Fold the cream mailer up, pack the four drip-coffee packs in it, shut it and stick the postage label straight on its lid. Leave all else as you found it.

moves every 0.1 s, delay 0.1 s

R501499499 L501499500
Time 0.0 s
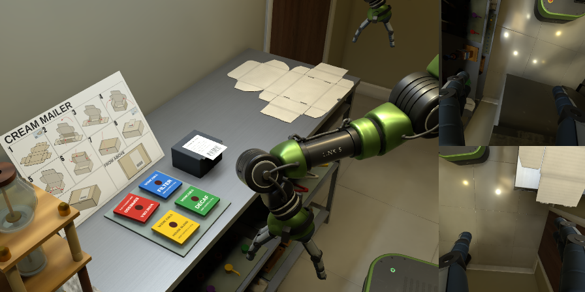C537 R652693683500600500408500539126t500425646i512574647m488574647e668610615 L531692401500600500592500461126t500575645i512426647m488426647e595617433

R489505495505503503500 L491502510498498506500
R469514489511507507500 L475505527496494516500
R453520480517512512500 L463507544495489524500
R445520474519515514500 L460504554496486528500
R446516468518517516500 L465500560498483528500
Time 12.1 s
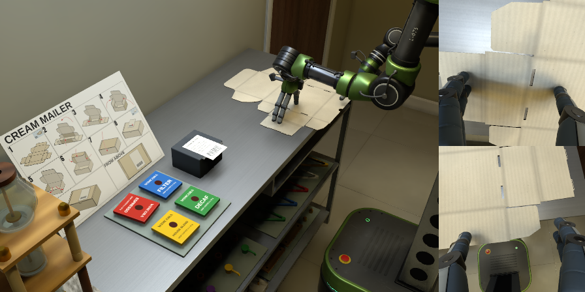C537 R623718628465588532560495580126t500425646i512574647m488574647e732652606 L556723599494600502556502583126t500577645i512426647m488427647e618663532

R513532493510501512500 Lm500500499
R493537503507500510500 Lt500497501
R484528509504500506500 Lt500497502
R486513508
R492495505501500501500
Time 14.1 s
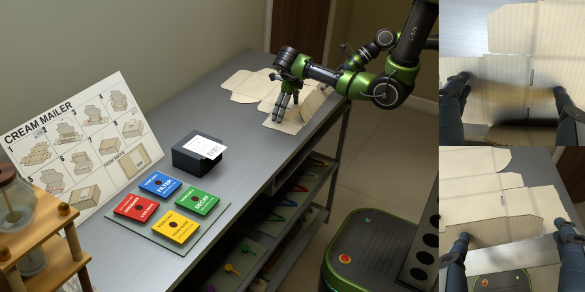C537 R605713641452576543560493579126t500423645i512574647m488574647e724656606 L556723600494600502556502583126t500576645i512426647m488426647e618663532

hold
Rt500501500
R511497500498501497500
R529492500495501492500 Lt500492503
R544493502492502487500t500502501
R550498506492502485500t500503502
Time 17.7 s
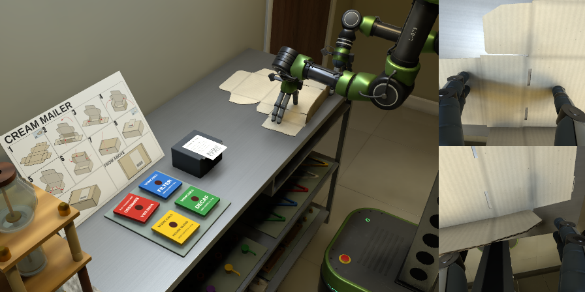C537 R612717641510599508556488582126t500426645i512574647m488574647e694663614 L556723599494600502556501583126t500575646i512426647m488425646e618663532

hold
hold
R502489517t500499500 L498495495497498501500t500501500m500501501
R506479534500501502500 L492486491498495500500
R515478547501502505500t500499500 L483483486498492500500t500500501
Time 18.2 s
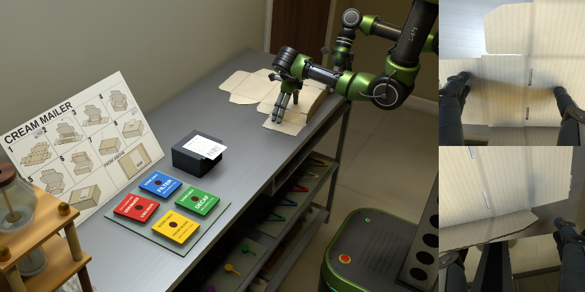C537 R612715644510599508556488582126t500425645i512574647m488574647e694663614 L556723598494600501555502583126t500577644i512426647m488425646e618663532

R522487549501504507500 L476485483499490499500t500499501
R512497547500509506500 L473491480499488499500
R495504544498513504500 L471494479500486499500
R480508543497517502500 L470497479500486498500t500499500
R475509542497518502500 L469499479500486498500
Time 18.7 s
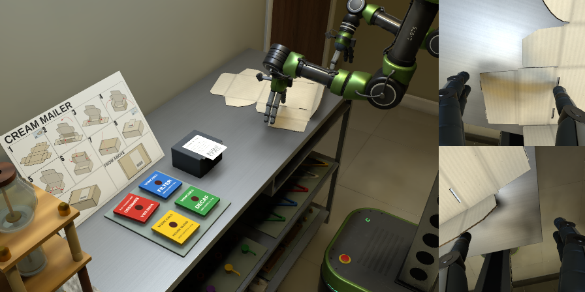C537 R615712665502600506566494575126t500425645i512574647m488574647e690663616 L545717591496600500540502592126t500576645i512426647m488426647e615663532

R473509541497518502500 L470500480500486498500
R474510539498518502500 L472502481500487499500
R477517534498516501500 L476508483501488499500
R482523528498513501500 L480513486501490499500
R489519517499508501500 L488512491
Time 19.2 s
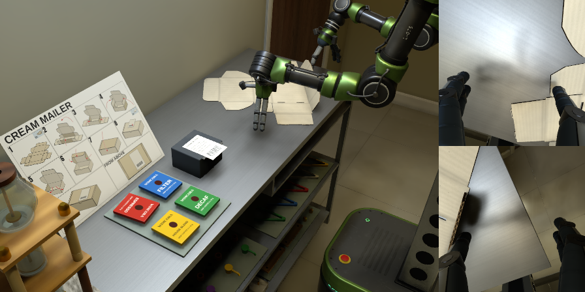C537 R603718683501600501584499555126t500425645i512574647m488574647e678662628 L532719583500600500521500598126t500575645i512426647m488426647e609662533

R495510508
hold
hold
hold
hold
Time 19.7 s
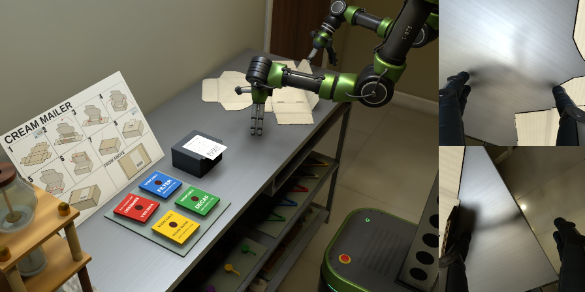C537 R601722686500600500586500551126t500425645i512574647m488574647e675661631 L529722581500600500517500599126t500575645i512426647m488426647e607661533

hold
R500499499 L500500501
hold
R500499498
hold
hold
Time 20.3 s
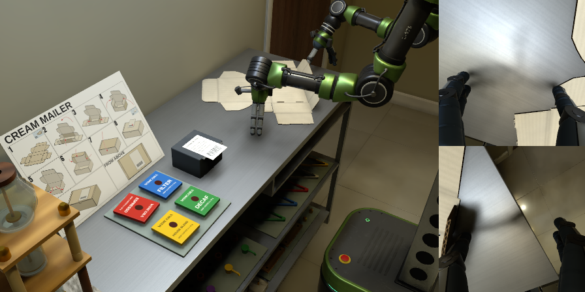C537 R601722686500600500586500551126t500425645i512574647m488574647e675661631 L529722581500600500517500599126t500575645i512426647m488426647e607661533

hold
R510480500 L505493505500499500500
R517460500 L510487510500498500500
R512445499500498500500 L513482513500497501500
R499445495500495500500 L515483514501497501500
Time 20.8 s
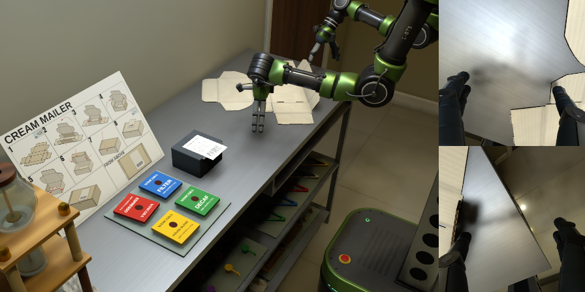C537 R604713686500600500586500551126t500425645i512574647m488574647e676662630 L531719584500600500516500599126t500575645i512426647m488426647e608661533

R477459489500489501500 L518488517501496501500
R459478484499483501500 L520494521502496500500
R447492480499480502500 L522498524502496500500
R444496479499478502500 L522499524502496500500
R444497478499478502500 L523498524501495501500
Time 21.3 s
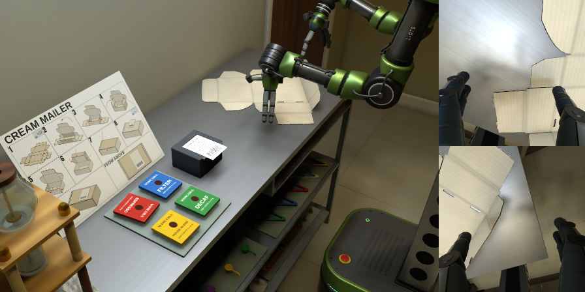C537 R590700680499600500574501568126t500425645i512574647m488574647e669660635 L539715593499600502510498599126t500575645i512426647m488426647e614662532

R445497478499477502500 L524498524501495501500
R444498478499478503500 L524498524502495501500
R445500479499478503500 L523499524502496501500
R450510481499480503500 L522501523502496501500
R458523484499483502500 L521504522501496501500
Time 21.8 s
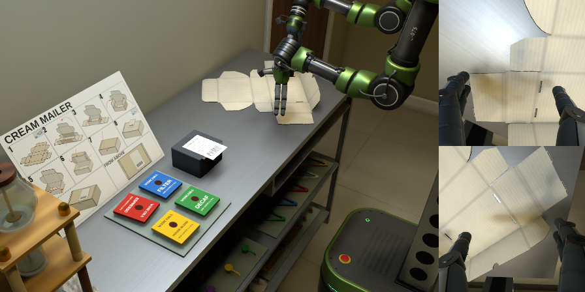C537 R567700672496600498549504587126t500425645i512574647m488574647e650652641 L548715603498600503503497600126t500575645i512426647m488426647e619663531

R474540489 L520505521502496501500
R489550494500495501500 L519506519502496500500
R499545498 L514510513
R502532500 L508514506
R502520500 L503516501
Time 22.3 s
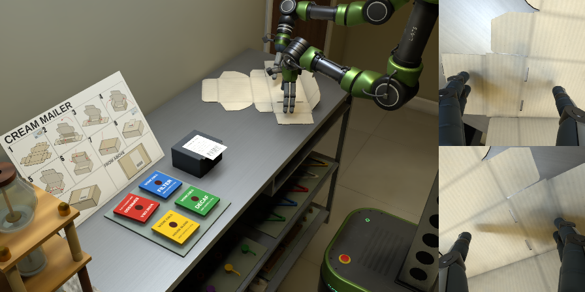C537 R556718667496600496534505594126t500425645i512574647m488574647e639644645 L557718612497600505497495600126t500575645i512426647m488426647e621663531

R501515500 L500515500
R501509499 L500510499
hold
Rm500499500
hold
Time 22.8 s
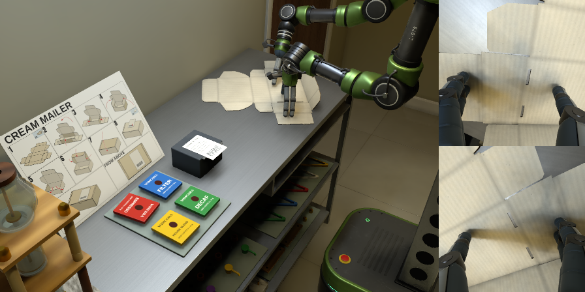C537 R556722668495600497535504594126t500425645i512574647m488575647e637643645 L557722612497600504497496600126t500575645i512425646m488425646e621663531

Lm500502500
R503502499499501500500m500498500 L501503498501501501500
R513502493499506501500 L500502493501506501500
R524502487499512501500m500498501 L499502488502512500500m500502501
R534502481499517500500 L498502485502517500500i500501500
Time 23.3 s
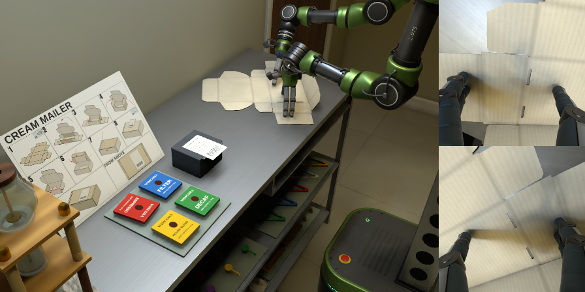C537 R557722667495600498538504592126t500425645i512574647m488575646e639645644 L557722611497600503501497600126t500575645i512426646m488425646e621663531

R537501478498519500500 L499502484502518500500
R536501477498519500500i500499500 L499502485502519500500
R535501477498519501500m500496502 L499502486502519500500i500501501m500503502
R534502477499518501500i500498500 L499502488501519500500
R534502477499518500500 L499502489501518500500
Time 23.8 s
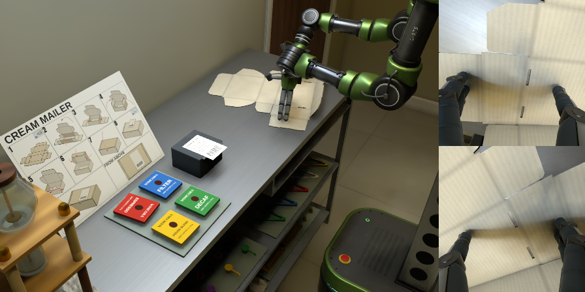C537 R572722658494600499562504579126t500425645i512575646m488575646e660658633 L556722605498600505527496596126t500575645i512425646m488425646e620663531

R534502476498518500500 L500502489502518500500m500504502
R533502475498518500500 L500502490502518499500
R533502474498518501500m500495501 L501502491502519499500
R531502475499517501500m500495502 L502502493501518499500m500504501
R522502483499512501500i500499501 L502502495502513499500
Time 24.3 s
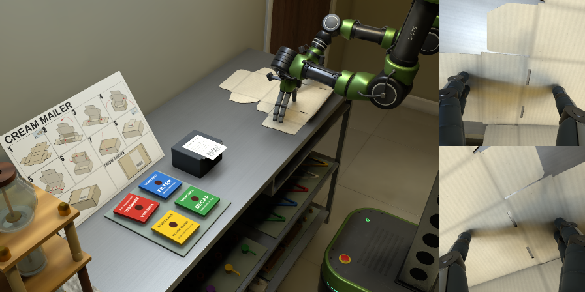C537 R586722648495600501580504560126t500425645i512574646m488575646e679663622 L556722601499600505552496585126t500575645i512426647m488425647e617663532

R512502490 Li500502500
L500502499m500505502
Rm500495502
Li500502501
R503498499500501501500 L500502499501501500500
R507480499504500501500 L500503499500501501500
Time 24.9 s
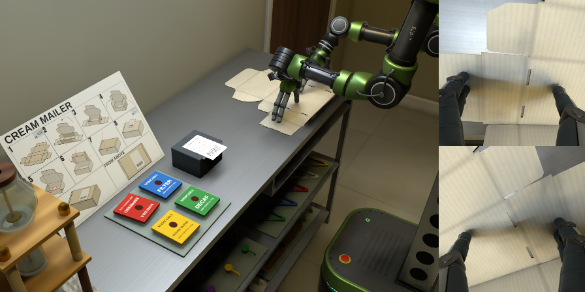C537 R590722645495600501584504554126t500425645i512573647m488575646e686663618 L557722600500600505558496581126t500575645i512426646m488425646e616663533

R513460499509499502500 L501504500499501502500m500505502
R527453497513499504500i500501500m500500499 L501505500499500502500m500505502
R542461495515500505500m500503499 L501505500499500503500
R554472494515501505500 L501505499499500503500
R559479494515501505500m500503499 L502505499498500503500t500499501
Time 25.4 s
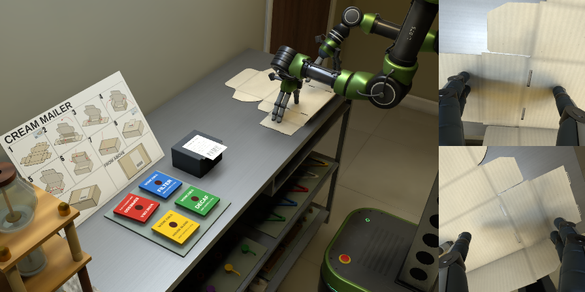C537 R598709645491598515584499555126t500425645i512574647m488571648e697663613 L557723600496600502558501581126t500576645i512426647m488426647e617663533

R561485495514501506500
R561491496515501506500 Li500499500
R562499497515502506500 L501506500
R561508498515502506500 Lt500497501
R560516500515502507500 Lm500503501
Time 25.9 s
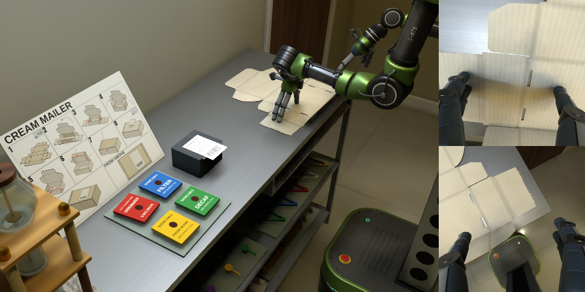C537 R624702643483591537585495552126t500425645i512574647m488574647e730652602 L557723600494600502558502581126t500576645i512426647m488427647e618663532

R554523503515502507500 Lt500497502
R534533507513501507500
R512540512510499506500 Lm500503501
R494537515507499504500
R486528516
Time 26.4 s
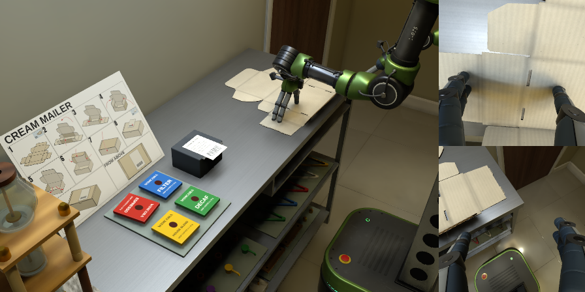C537 R643713645474580555586493550126t500425645i512574647m488574647e748638594 L557723601494600502558501582126t500575646i512426647m488427647e617663532

R482514517
R481503519
R480495518 Lm500502501
R478491515
R475489510496500498500 Lt500497500
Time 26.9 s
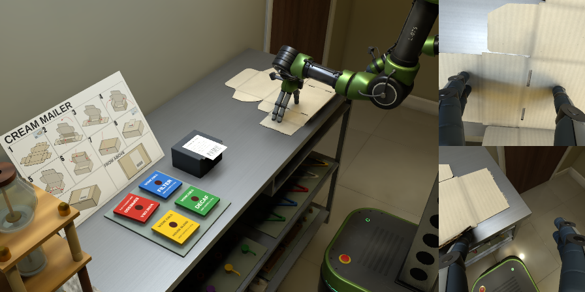C537 R636720652473577557586493550126t500425645i512574647m488574647e737645590 L557723601495600502558501581126t500576646i512426647m488427647e618663532

R474489507493500495500 Lm500502500
R481491504493500495500 Lm500501500
Lt500497501
hold
hold
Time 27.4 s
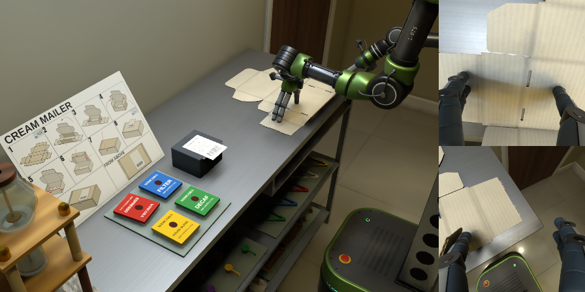C537 R627716655477583552586492551126t500425646i512574647m488574647e729651594 L557723601495600502558501581126t500575645i512426647m488426646e618663532

hold
hold
R497500499499500500500t500499500 Li500501500m500502501
R487497497494498496500
R477493495489495491500 Li500501499
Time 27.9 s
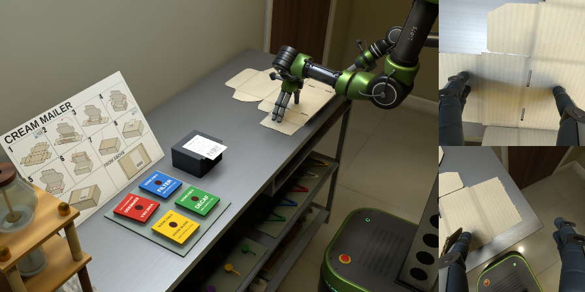C537 R627716655477583551586493551126t500426646i512574647m488574647e729651594 L557723601495600502558501581126t500575645i512426647m488426646e618663532

R471492491486494488500t500498499 Lt500496502
R471493487485493486500
R475496483485493486500 Li500499500
R479499481485493486500
R486503479486493486500t500498499
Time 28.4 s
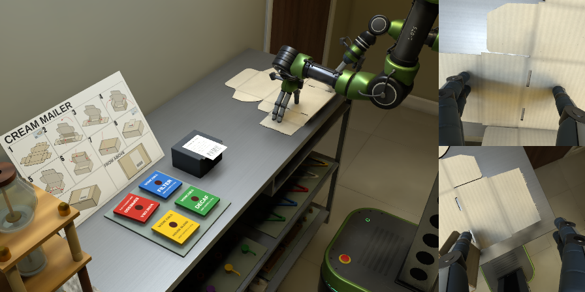C537 R617714650488594533580489560126t500425646i512574647m488574647e714659604 L557723601495600502558501581126t500575645i512427646m488426646e618663532

R491505479486493487500
R497507480487493487500t500498499
R501508483488494488500 Lt500497502
R502506489492496492500
hold
